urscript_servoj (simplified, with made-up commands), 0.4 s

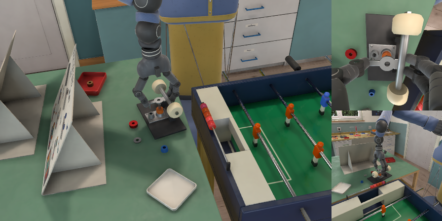R joints 112 35 -118 106 -68 14 48, 752 -175 848, -1 4 -100, -38 92 4, 71, tips 0 -46 176, 15 47 178, -15 47 178. Torso joints 565. Base. Camera 1699 -81 1576, -77 -6 -64, -2 100 -6
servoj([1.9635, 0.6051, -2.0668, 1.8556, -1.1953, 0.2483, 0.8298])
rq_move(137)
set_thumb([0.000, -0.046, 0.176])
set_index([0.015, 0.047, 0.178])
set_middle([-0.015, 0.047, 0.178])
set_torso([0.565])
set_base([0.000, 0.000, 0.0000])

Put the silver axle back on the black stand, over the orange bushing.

servoj([1.9552, 0.6064, -2.0672, 1.8540, -1.1901, 0.2429, 0.8277])
rq_move(162)
set_thumb([0.000, -0.016, 0.168])
set_index([0.015, 0.021, 0.173])
set_middle([-0.015, 0.021, 0.173])
